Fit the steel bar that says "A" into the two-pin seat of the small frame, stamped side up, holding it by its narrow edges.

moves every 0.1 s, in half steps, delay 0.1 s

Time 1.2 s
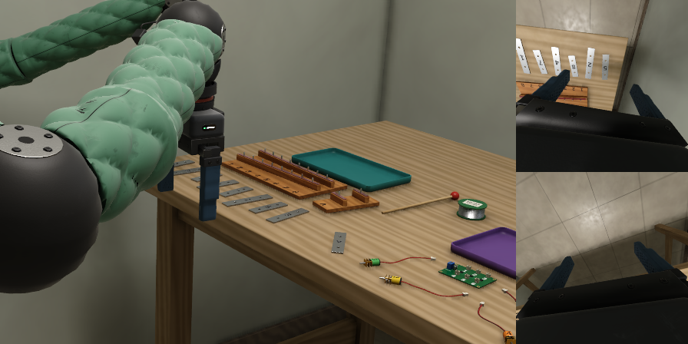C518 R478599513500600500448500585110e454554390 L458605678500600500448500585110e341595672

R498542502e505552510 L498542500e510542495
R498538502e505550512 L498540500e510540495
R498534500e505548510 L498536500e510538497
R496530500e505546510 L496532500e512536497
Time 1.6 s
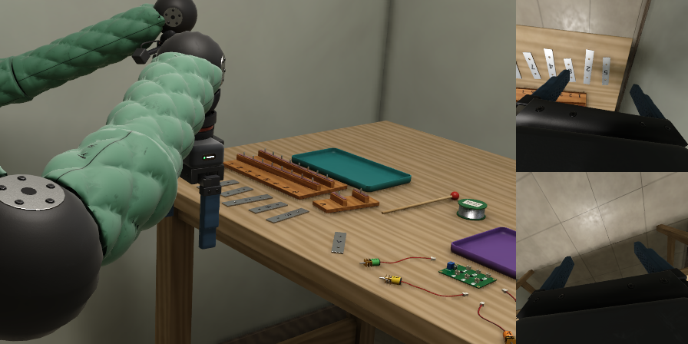C518 R478608513500600500448500585110e454563390 L459614678500600500448500585110e341605672

R496522500e507542510 L496522500e512532497
L498508500
R498500500
hold
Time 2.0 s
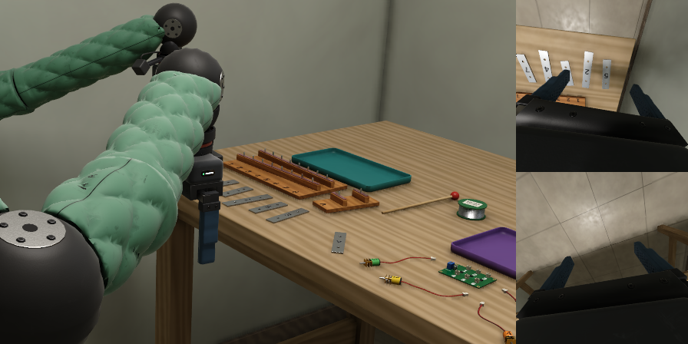C518 R478612513500600500448500585110e454570390 L459618678500600500448500585110e342611673

hold
hold
R509500514500512500493
R520500529500524500485
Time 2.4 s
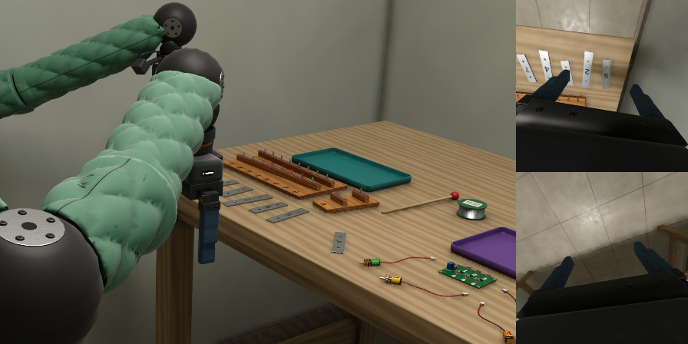C518 R478612513500600500449500586110e454569390 L459618678500600500448500585110e342611673

R531502546500536500500
R539504556500546498493
R546506566500556498500 L496498500
R550506569500560500492
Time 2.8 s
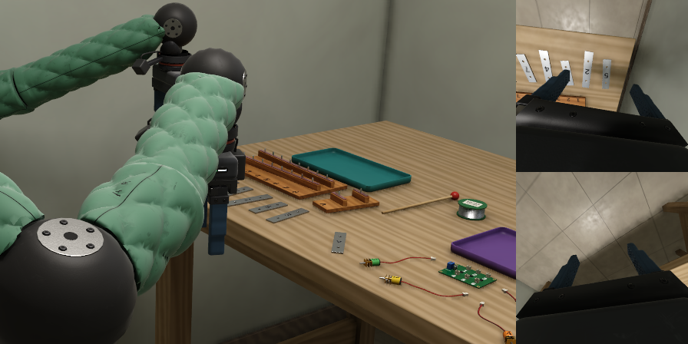C518 R486613524500600500477500597088e459574399 L459619678500600500448500585110e342611673

R550506573500560500500
R552506573500560498493 L498496500
R552508573500562498500
R552508571500562498493
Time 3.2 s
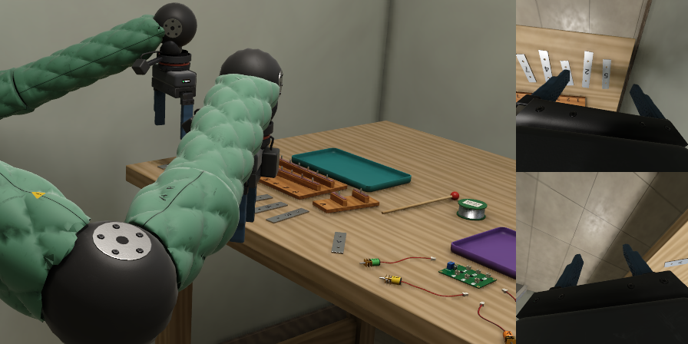C518 R498616539499600500522500597073e466581416 L459618678500600500448500585110e342611673

R550510571500560498500
R552510573500562498492
R552510571500560498500
R552510571500560498493
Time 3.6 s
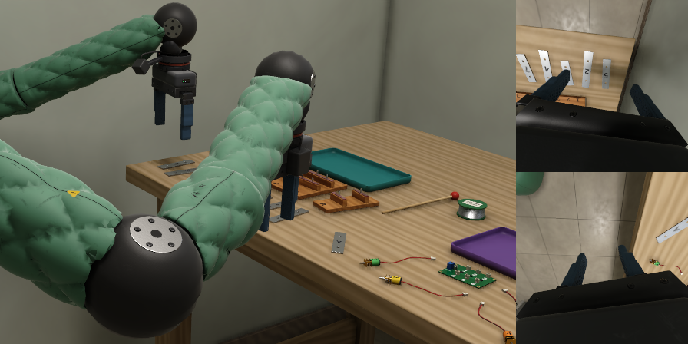C518 R510618554499600499564501577058e471586434 L459618678500600500448500585110e342611673

R552514571500560498500
R552516571500560498492
R552516573502562498500
R550518571502562496493
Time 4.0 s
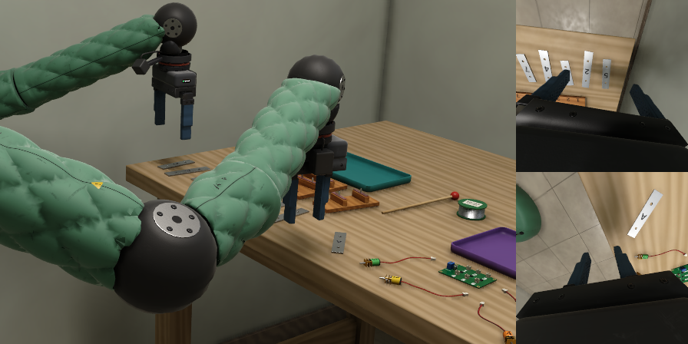C518 R523622570498600499591502541043e473589453 L459618678500600500448500585110e342611673

R550522569500562496500
R548524563500558498500e494512603
R539524554500548498500e491510591
R530524540500538498500e490508575
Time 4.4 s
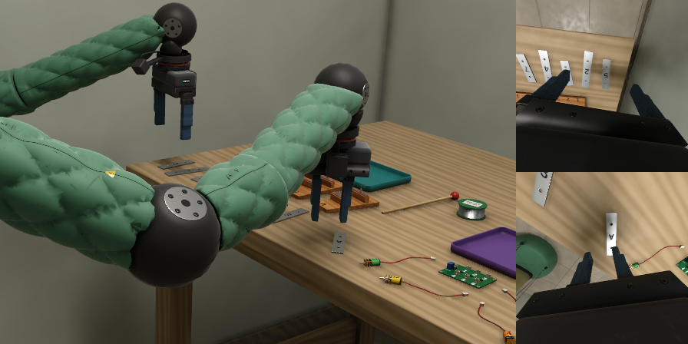C518 R534628584499600500600501498036e473591472 L459619678500600500448500585110e342611673

R522518529500522498500
R515516517
R506506508502500498500
hold
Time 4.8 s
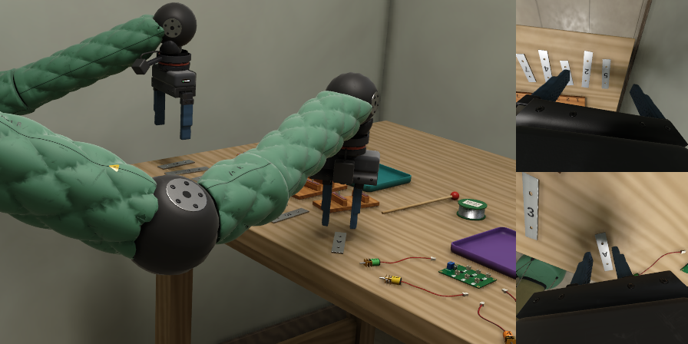C518 R538632590499600499599501484036e472592482 L459618678500600500448500585110e341611673

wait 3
R498496498
hold
hold
R498496498
hold
hold
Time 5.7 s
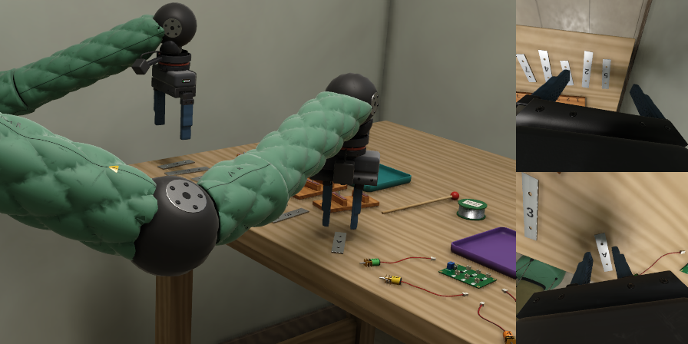C518 R538632590500600500599500485036e472592482 L459618678500600500448500585110e342611673

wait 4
R500510498
R500522498
R500526498500502500500
R500518498
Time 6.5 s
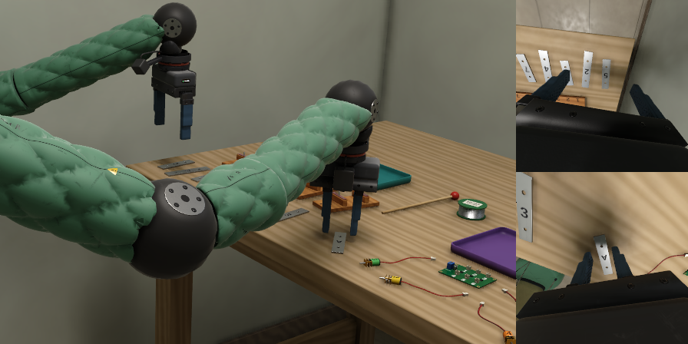C518 R538636590500600500599500485036e472593482 L459618678500600500448500585110e342611673

R498510498
R498504498
hold
hold
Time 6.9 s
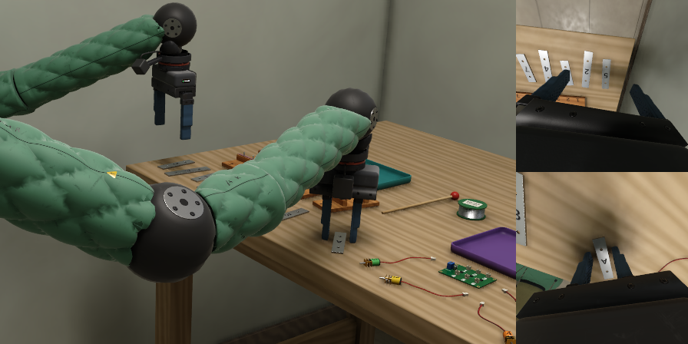C518 R538638589500600500599500484036e472594482 L459618678500600500448500585110e342611673

R500496498500500500464
hold
R498496500
hold
hold
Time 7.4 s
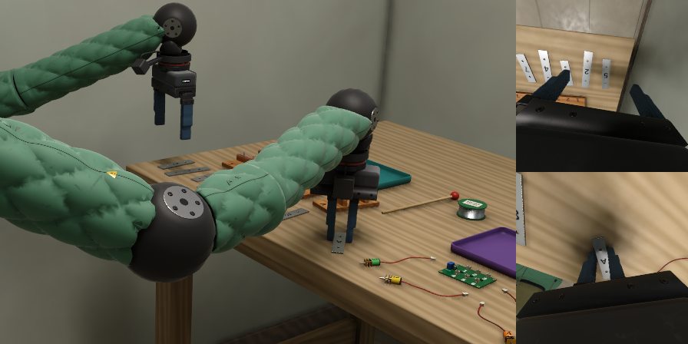C518 R539638589499600500599500484019e472594482 L459619678500600500448500585110e342611673

hold
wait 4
R498482500
R498468504500496500500
R501460510500482500500
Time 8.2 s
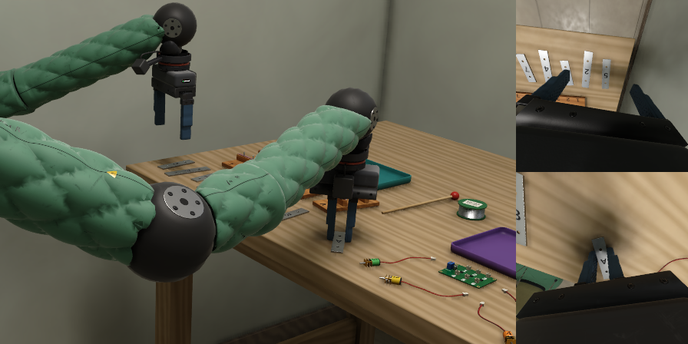C518 R538637590499600500599500484019e472593482 L459619678500600500448500585110e342611673

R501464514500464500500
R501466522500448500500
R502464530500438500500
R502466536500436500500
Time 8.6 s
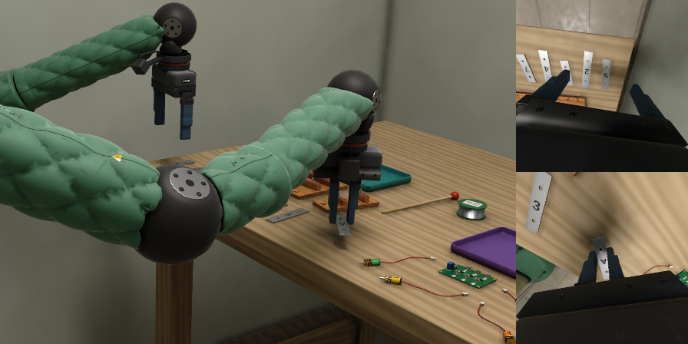C518 R539630593500600500600500508019e474588485 L459618678500600500448500585110e341611673

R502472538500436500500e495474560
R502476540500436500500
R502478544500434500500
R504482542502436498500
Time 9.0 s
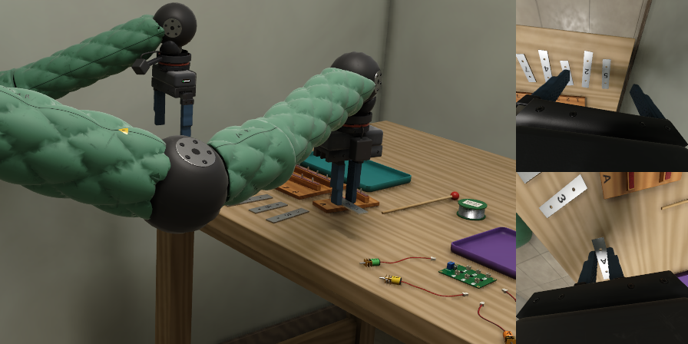C518 R540625601499600499584501554019e474581493 L459618678500600500448500585110e341611673

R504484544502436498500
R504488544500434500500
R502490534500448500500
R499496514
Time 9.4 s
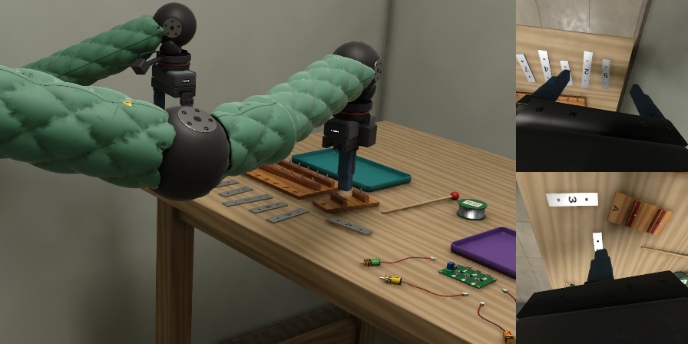C518 R542622611500600499549501587000e474574503 L458618678500600500448500585110e341611673

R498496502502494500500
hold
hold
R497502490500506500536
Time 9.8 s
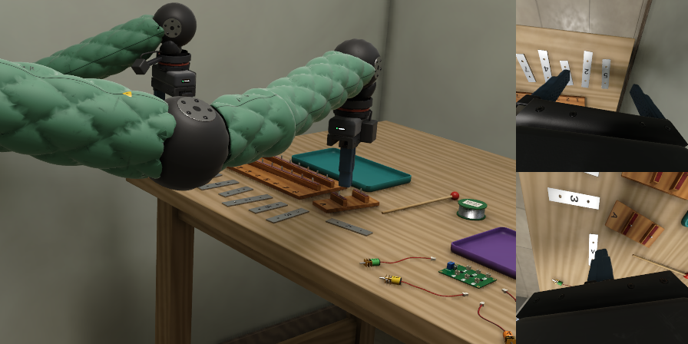C518 R542622613500600500539500592000e474573505 L458618678500600500448500585110e341611673

R497506486500510500500
R497512482500514500500
R497516480500520500500
R499522478500522500500 L498496498
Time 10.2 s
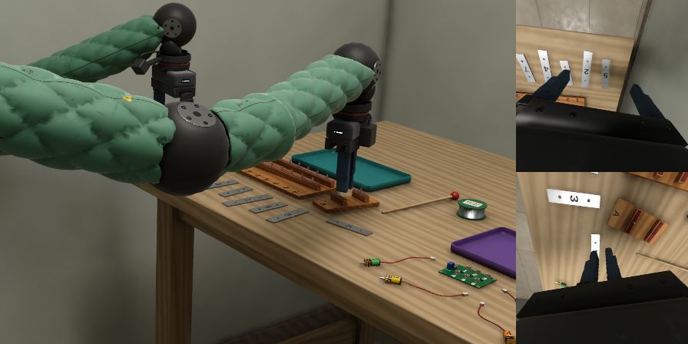C518 R542624611500600500545500589025e474575503 L458619679500600500448500585110e341611673

R497526480502524500500
R497526486502524500500
R497526490500522500500
R498526492500516500500
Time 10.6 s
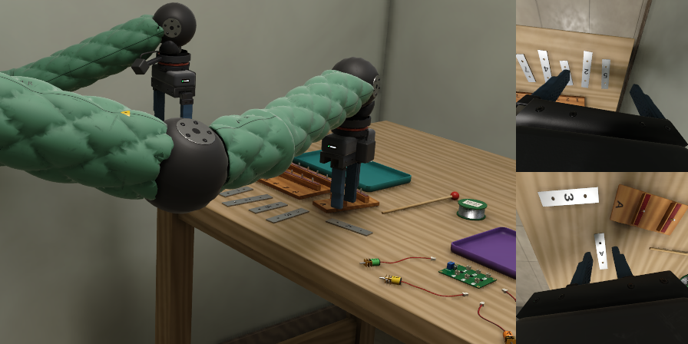C518 R541629608500600500560500580036e474579499 L458618679500600500448500585110e341611673

R498528494500510500500
R500526496
R500520498
R498512498
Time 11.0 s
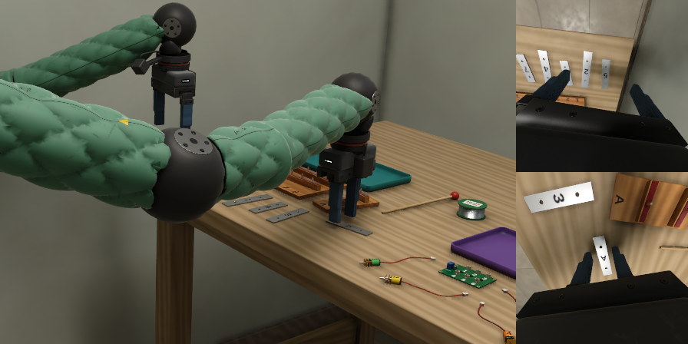C518 R541636607500600500567500575036e473582499 L458619679500600500448500585110e341611673

R498506498
hold
hold
R498496498500500500464
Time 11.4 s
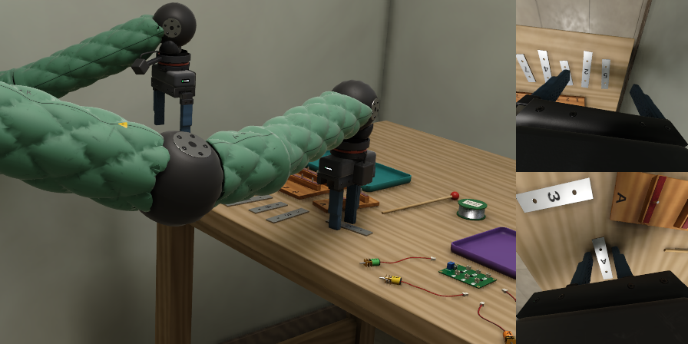C518 R542638607500600500566500575036e473583499 L458618679500600500448500585110e341611673

hold
hold
hold
hold
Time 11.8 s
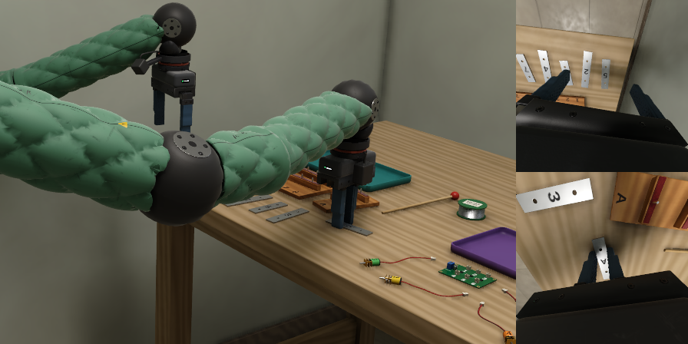C518 R541638607500600500566500575019e473583499 L458619679500600500448500585110e341611673

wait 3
R498482500
R498468502500494500500
R498460506500478500500
R499458510500462500500
R499454520500450500500
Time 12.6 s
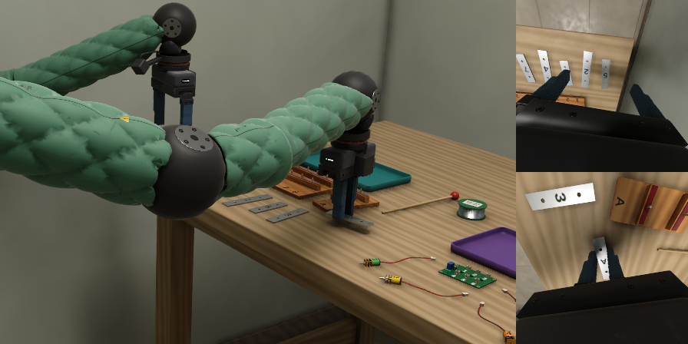C518 R541634608500600500561500579019e473580500 L458618679500600500448500585110e341611673

R500452532500440500500
R502456542500436500500e482468577
R503464546500438500500
R501478552500438500500
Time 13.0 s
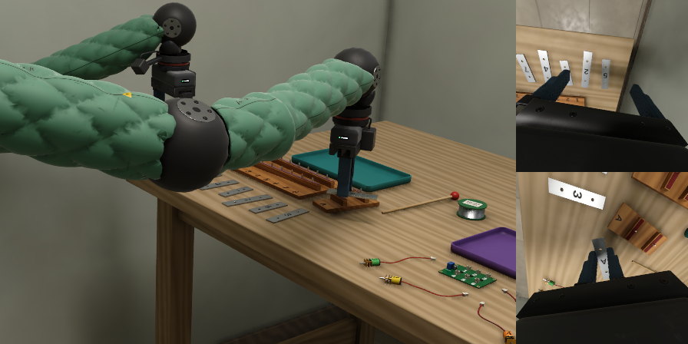C518 R542625615500600500523500597019e473573507 L458618679500600500448500585110e341611673

R503486554502438498500
R501496550502442498500
R500506542500446500500
R500514532500454500500 L500496496
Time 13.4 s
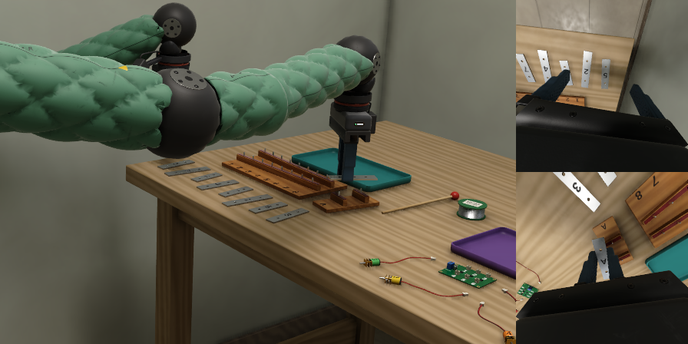C518 R543622626500600500478500598019e470567521 L458619679500600500448500585110e341611673

R497518516500466498500
R498518504502480498500 L500496496
R498512498
hold
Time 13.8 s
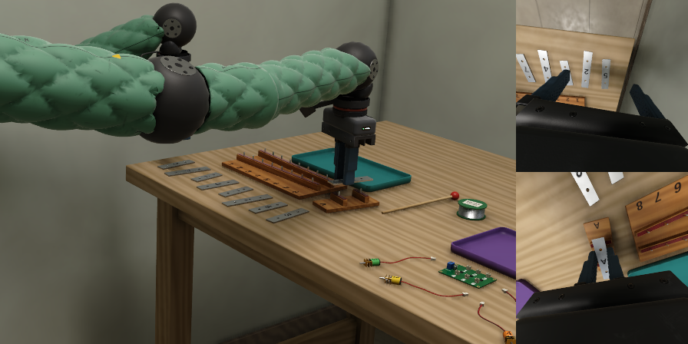C518 R544626632500600500453500588019e466565529 L458619679500600500448500585110e341611673

R496498498500500500500
R496496498
hold
hold
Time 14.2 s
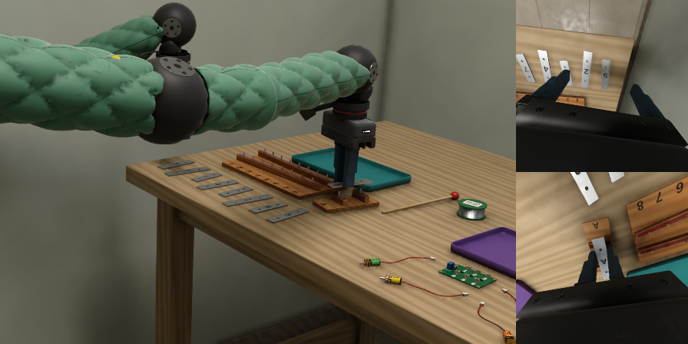C518 R544627632500600500452500588019e466566530 L458619679500600500448500585110e341611673

hold
hold
L498496498
hold
hold
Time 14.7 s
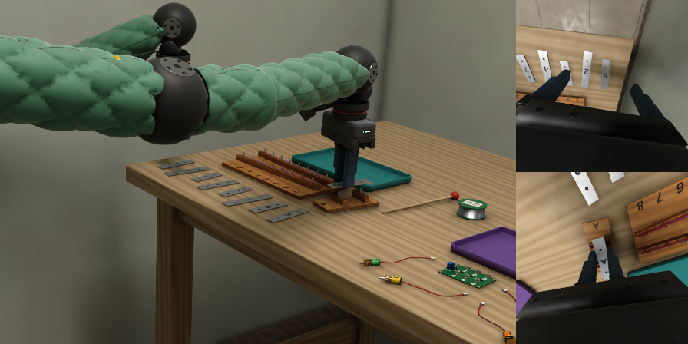C518 R544628632500600500453500588019e466566530 L458619679500600500448500585110e341611673

L500496496
R498498494
R498502494
R498504494
R498504494500502500500
R498506494
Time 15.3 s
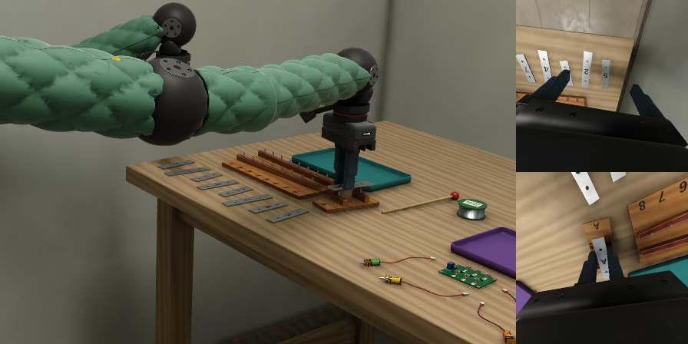C518 R544629632500600500453500588019e466566530 L458619678500600500448500585110e341611673

R496506496
R496506496
R496504496
R496506494
